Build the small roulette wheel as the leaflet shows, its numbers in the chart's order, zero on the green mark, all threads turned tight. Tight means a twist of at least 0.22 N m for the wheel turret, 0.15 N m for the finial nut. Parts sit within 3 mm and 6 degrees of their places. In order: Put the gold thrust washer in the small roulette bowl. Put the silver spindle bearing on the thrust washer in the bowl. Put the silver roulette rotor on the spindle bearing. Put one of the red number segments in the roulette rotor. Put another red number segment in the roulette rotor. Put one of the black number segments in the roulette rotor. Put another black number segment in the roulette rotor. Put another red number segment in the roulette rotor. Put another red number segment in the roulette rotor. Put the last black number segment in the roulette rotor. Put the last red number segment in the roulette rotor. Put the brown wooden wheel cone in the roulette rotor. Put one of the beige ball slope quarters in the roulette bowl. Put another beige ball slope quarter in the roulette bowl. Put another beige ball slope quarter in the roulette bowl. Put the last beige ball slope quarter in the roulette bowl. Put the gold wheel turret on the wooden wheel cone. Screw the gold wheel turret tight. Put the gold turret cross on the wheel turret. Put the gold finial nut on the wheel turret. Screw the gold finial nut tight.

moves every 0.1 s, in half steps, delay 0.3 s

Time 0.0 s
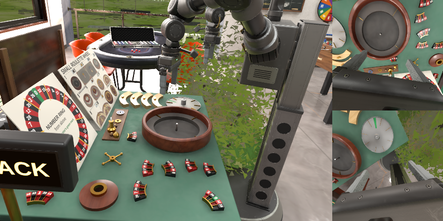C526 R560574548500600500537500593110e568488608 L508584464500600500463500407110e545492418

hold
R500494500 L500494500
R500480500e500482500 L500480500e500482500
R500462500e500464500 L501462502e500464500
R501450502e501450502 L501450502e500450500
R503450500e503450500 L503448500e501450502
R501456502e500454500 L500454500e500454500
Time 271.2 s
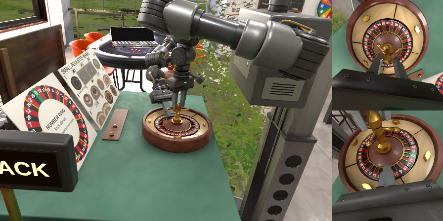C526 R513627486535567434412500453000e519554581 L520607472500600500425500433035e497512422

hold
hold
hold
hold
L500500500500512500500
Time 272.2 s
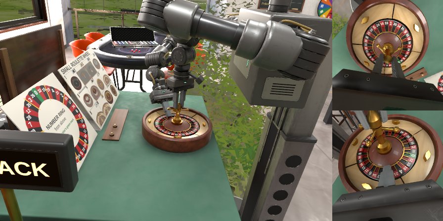C526 R513627486535567434412500453000e519554581 L520607472500600500419500441023e497512422

L500500500498624501500
L499500498498622501500e507482510
L499500498500622500500
L497500500501622502500e509476506
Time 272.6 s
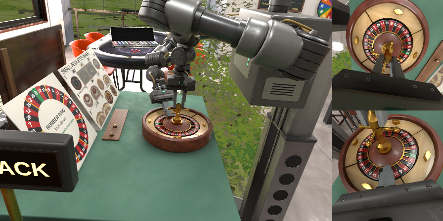C526 R513627486535567434412500453000e519554581 L521607472500600500400500509023e497509423

L498500501501622502500
L498500501501622502500
L498500501501624502500
L498500501501624502500e509480509
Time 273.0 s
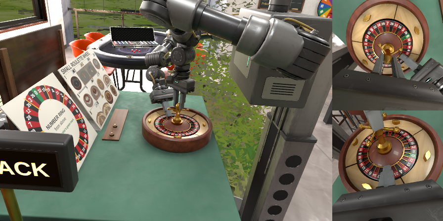C526 R513626486535567434412500453000e519554581 L521607472501600500439501580023e499506424

L498500501501624502500
L498500501500622500500
L500500500500622500500
L500500500500622500500e511478509
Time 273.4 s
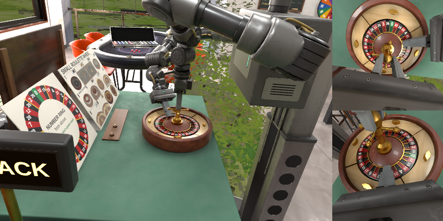C526 R513626486535567434412500453000e519554581 L521607472500600500519500598023e500502425

L500500500500624500500
L500500500500622500500
L500500500501622502500
L497500500501624502500
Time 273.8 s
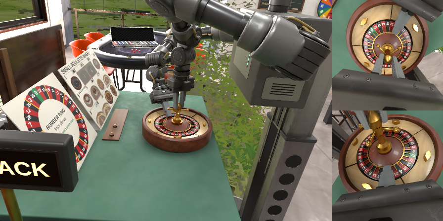C526 R513627486535567434412500453000e519554581 L521607472500600500580500561023e502499427

L497500500501624502500e502496503
L497500500498622501500e500502503
L498500501500622503500
L498500501501624502500
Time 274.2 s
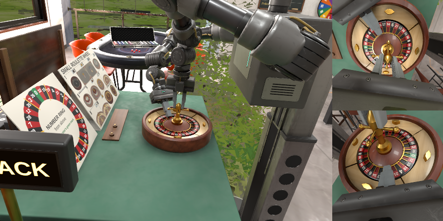C526 R513627486535567434412500453000e519554581 L521607472501600500596499471023e503496428

L500500500501624502500e499502498
L500500500500622500500
L500500500500610500500
L498500501500590500500
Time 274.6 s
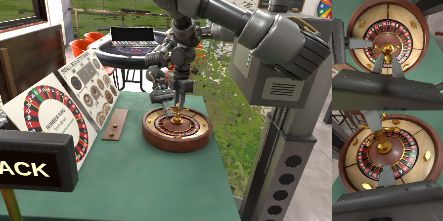C526 R513626486535567434412500453000e519554581 L521607472500600500543500410023e504496429

L500500500500558500500
L500500500500528500500
hold
hold
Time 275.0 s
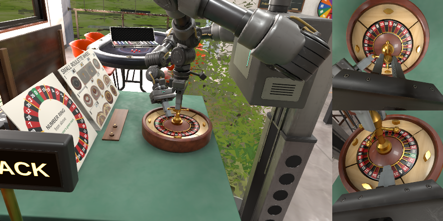C526 R513626486535567434412500453000e519554581 L520607472500600500477500403023e504495429

hold
L500500500500500500512
hold
hold
hold
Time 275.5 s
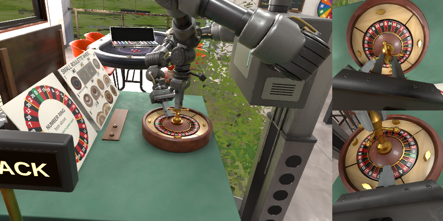C526 R513626486535567434412500453000e519554581 L520607472500600500459500409023e504495429

hold
hold
L500500500500488500500
L500500500500464500500
L500500500500434500500
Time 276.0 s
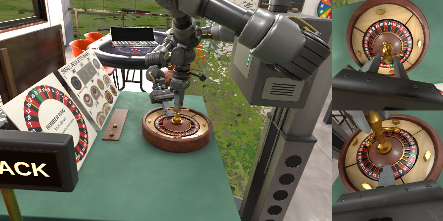C526 R513627486535567434412500453000e519554581 L521607472500600500459500409035e504495429

L498500501500406500500
L498500501500386500500
L500500500500378500500e493514493
L500500500500378500500
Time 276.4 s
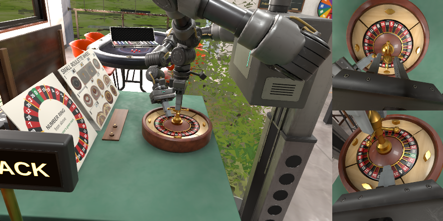C526 R513627486535567434412500453000e519554581 L521607472500600500480500402035e504496429

L500500500500376500500
L500500500500378500500
L500500500500378500500
L500500500500376500500e495514496
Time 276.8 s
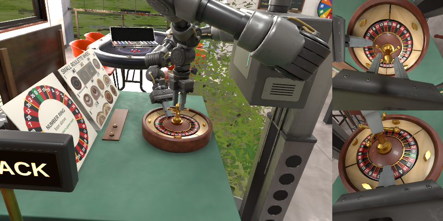C526 R513627486535567434412500453000e519554581 L520607472501600500564500424035e502499427

L500500500498378501500
L500500500498376501500
L500500500500378500500
L500500500500378500500
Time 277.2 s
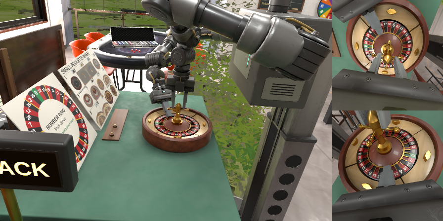C526 R513627486535567434412500453000e519554581 L520607471501600500600499497035e500503425

L498500501500378500500e495514496
L500500500500376500500
L500500500500376500500
L500500500500378500500
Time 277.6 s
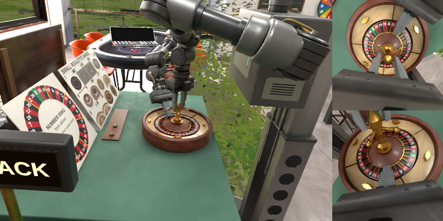C526 R513627486535567434412500453000e519554581 L520607471500600500570500572035e498507424

L500500500500378500500e498516501
L500500500500376500500
L501500502500378500500
L500500500500378500500
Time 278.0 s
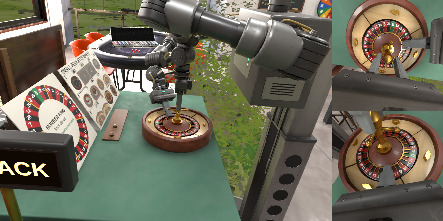C526 R513627486535567434412500453000e519554581 L520607471500600500493500600035e497510422

L500500500500378500500e499508498
L500500500500378500500e506488508
L500502500500376500500e505486507
L500500500500376500500
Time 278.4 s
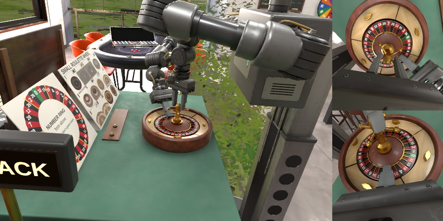C526 R513627486535567434412500453000e519554581 L520607472500600500421500562035e496513422

L500500500499376498500
L500500500500388500500
L498500501500412500500e497506495
L500500500500444500500
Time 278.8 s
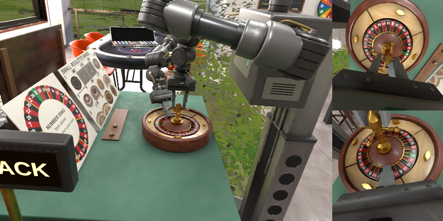C526 R513627486535567434412500453000e519554581 L521607472500600500402500482035e497512422

L500498500500472500500
hold
hold
hold
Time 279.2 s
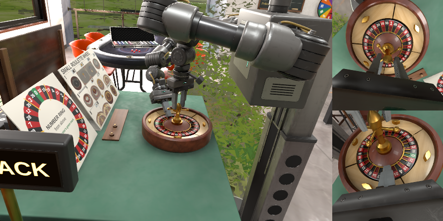C526 R513627486535567434412500453000e519554581 L520607472500600500423500436035e496514422

L500502500500500500465
hold
hold
hold
L500500500500514500500
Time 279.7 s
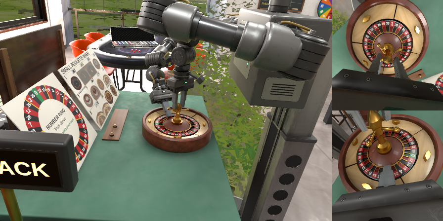C526 R513627486535567434412500453000e519554581 L520607472500600500426500433035e496514422

L500500500500536500500
L500500500500566500500
L500500500500594500500
L500500500500614500500e504480502
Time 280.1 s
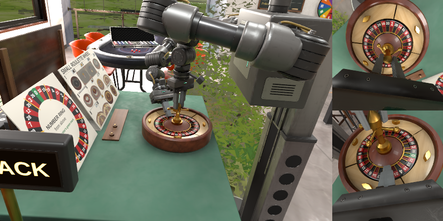C526 R513627486535567434412500453000e519554581 L521607471500600500425500433024e496514422

L498500501500620500500
L498500501500624500500
L500500500500624500500
L500500500501624502500
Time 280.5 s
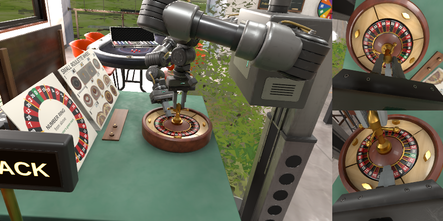C526 R513627486535567434412500453000e519554581 L521607471500600500401500487024e496513422

L500500500500624503500e507478510
L498500501500622503500
L498500501501622502500
L498500501500624500500e506480505
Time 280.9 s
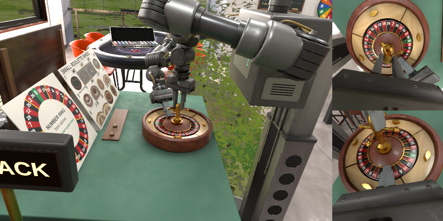C526 R513626486535567434412500453000e519554581 L521607471501600500424501565024e497510422

L498500501501624502500
L500500500501624502500
L500500500501624502500
L500500500500622500500e507482507
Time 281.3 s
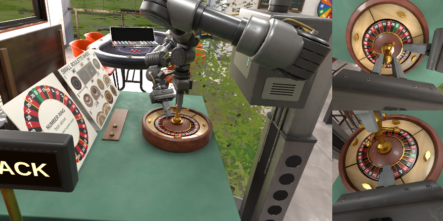C526 R513626486535567434412500453000e519554581 L521607472501600500498500600024e499506424

L500500500500624500500
L500500500500622500500
L499500498500624500500e510480507
L497500500500622500500
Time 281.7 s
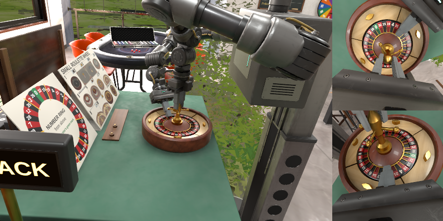C526 R513626486535567434412500453000e519554581 L521607472500600500566500575024e500503425

L497500500501624502500
L498500501501622502500
L498500501501624502500e513482515
L498500501500624503500
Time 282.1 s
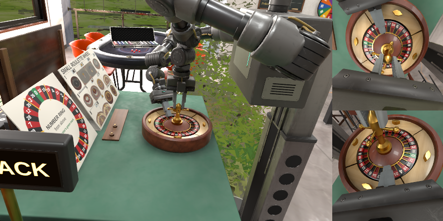C526 R513626486535567434412500453000e519554581 L521607472501600500600499491024e502499427

L498500501501624502500e501500502
L498500501501622502500
L497500500501622502500
L498500501503610500500
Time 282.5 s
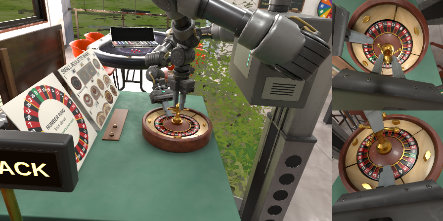C526 R513626486535567434412500453000e519554581 L521607472501600500560499420024e504496429

L498500501501588502500
L498500501500558500500
L498500501500528500500
hold
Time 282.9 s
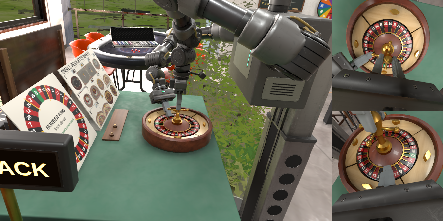C526 R513626486535567434412500453000e519554581 L521607471500600500484500401024e504496429

hold
L500500500501500502511
hold
hold
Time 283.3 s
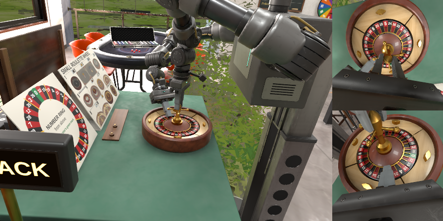C526 R513627486535567434412500453000e519554581 L521607472500600500458500409024e505495430

hold
L500500500500496500500
L500500500500476500500
L500500500500450500500
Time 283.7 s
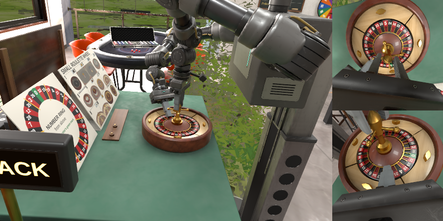C526 R513627486535567434412500453000e519554581 L520607472500600500458500409035e505495430

L500500500500418500500
L500500500500394500500
L500500500500380500500e491514491
L500500500502376499500
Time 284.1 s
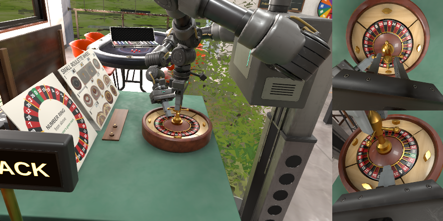C526 R513627486535567434412500453000e519554581 L521607472500600500479500402035e504496429

L498500501500378500500
L498500501500376500500e491516494
L500502500500378500500
L500500500500376500500
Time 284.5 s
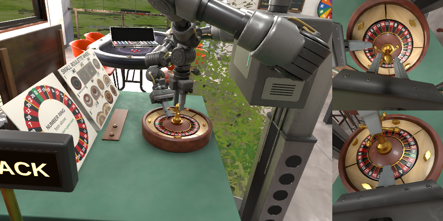C526 R513627486535567434412500453000e519554581 L521607471500600500556500417035e502499427

L500500500500378500500e493516493
L500500500500378500500
L500500500500378500500
L500500500500376500500
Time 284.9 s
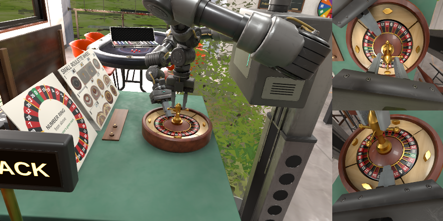C526 R513627486535567434412500453000e519554581 L521608472500600500597500476035e500502426

L500500500500376500500e497510495
L500500500500378500500
L500500500500378500500
L500500500500378500500
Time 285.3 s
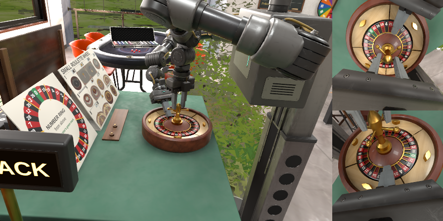C526 R513627486535567434412500453000e519554581 L520607472500600500583500556035e499506424

L500500500500378500500
L500500500500378500500
L500500500500376500500e497514500
L501500502500376500500
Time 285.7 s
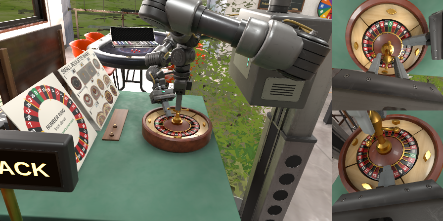C526 R513627486535567434412500453000e519554581 L520608471500600500514500599035e498509423

L500500500500378500500
L500502500499378498500
L498500501500376500500e500496500
L500500500500376500500e506486508
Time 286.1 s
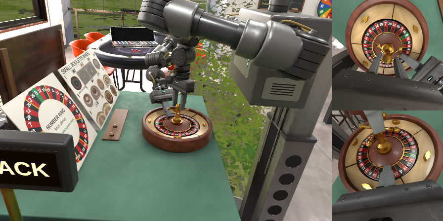C526 R513627486535567434412500453000e519554581 L521607472500600500428500569035e497512422

L500500500500378500500
L500500500500380500500e498504497
L500500500500400500500
L500500500500426500500
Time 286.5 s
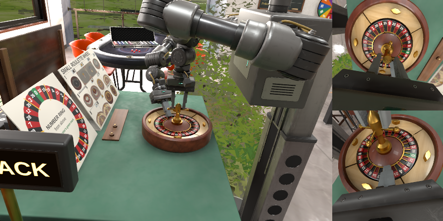C526 R513627486535567434412500453000e519554581 L520608472500600500400500503035e496512422

L501500502502458499500
L500500500
hold
hold
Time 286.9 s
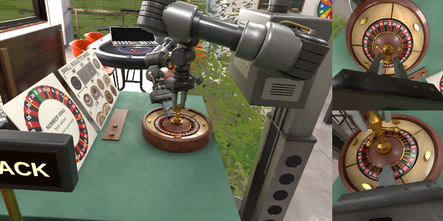C526 R513627486535567434412500453000e519554581 L520608472500600500423500436035e496514422

hold
L500500500498500501465
hold
hold
hold
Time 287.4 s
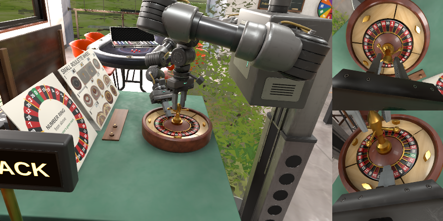C526 R513627486535567434412500453000e519554581 L520608472500600501425501434035e496514421

hold
hold
L500500500500524500500
L500500500500568500500
L500500500499604498500
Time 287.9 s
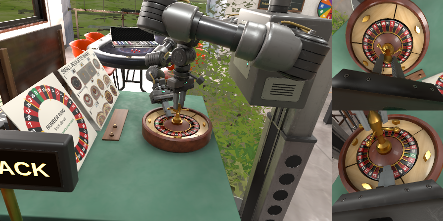C526 R513627486535567434412500453000e519554581 L520608472500600500425500434023e496514422

L500500500499616498500e503484505
L500500500500620500500
L500500500500620500500
L500500500500620500500e509480509
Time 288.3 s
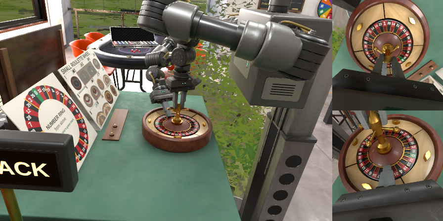C526 R513627486535567434412500453000e519554581 L520608472500600500406500466023e496513422

L500500500498620501500
L500500500501620502500
L500500500501620502500
L498500501500620500500e506480505
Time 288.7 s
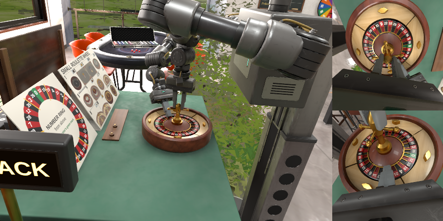C526 R513627486535567434412500453000e519554581 L521608472501600500407501536023e497510423

L498500501500620500500
L498500501501620502500
L500500500501620502500
L500500500500620500500e509480509
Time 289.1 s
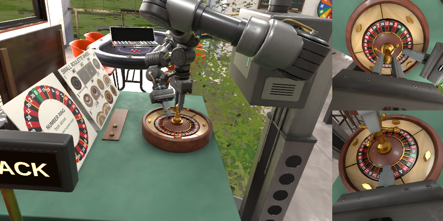C526 R513626486535567434412500453000e519554581 L521608472501600500462500592023e498507424

L500500500500620500500
L500500500500618500500
L500500500500620500500
L497500500500620500500e510480510
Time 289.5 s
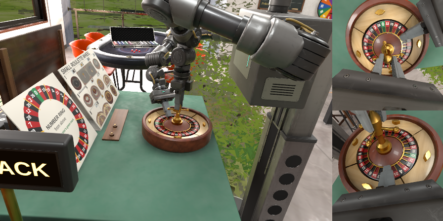C526 R513627486535567434412500453000e519554581 L521608472500600500551500586023e500504425

L497500500500620500500
L498500501501608502500
L500500500501588502500
L500500500501572502500
